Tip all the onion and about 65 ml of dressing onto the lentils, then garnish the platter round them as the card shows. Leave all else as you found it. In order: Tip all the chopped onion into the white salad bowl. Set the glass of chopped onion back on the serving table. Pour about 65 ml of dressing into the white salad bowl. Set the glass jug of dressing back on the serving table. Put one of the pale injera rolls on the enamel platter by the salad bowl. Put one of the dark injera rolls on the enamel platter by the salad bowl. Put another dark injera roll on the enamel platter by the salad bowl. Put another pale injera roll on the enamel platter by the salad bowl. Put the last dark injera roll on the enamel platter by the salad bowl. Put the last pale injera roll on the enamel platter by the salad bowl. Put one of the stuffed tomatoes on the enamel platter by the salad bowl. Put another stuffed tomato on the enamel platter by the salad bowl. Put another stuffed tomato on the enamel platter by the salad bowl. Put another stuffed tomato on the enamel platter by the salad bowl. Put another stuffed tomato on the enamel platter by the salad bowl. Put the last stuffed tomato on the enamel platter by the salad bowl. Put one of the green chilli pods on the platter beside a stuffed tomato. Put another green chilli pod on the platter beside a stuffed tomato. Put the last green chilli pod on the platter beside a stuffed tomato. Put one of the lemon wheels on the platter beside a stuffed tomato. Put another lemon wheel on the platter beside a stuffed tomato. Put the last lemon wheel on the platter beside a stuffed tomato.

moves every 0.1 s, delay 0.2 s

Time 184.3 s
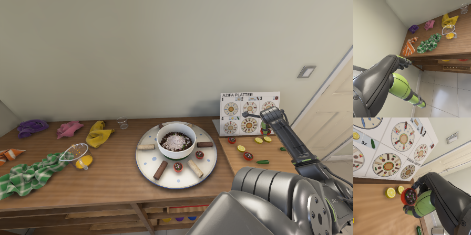C537 R618614371533595500555481581027t515518624i516576625m507544569r490541561l479540555e605594279 L370536205500600499565499424096t515512623i521394624m504394625r487393622l472396602e409532131 E460537

R447491507502491499500
R446492506501490499500
R446494504501489500500
R446496502501488500500
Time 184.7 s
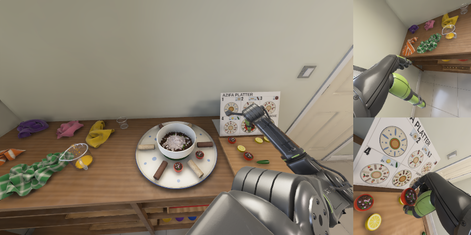C537 R598611374534594506545478587027t515518624i516576625m507544569r490541561l479540555e604592285 L370536205500600499565499424096t515512623i521394624m504394625r487393622l472396602e410532131 E460537

R450498501500488500500e499492514
R469498500
R489499500
R499499501500499501500
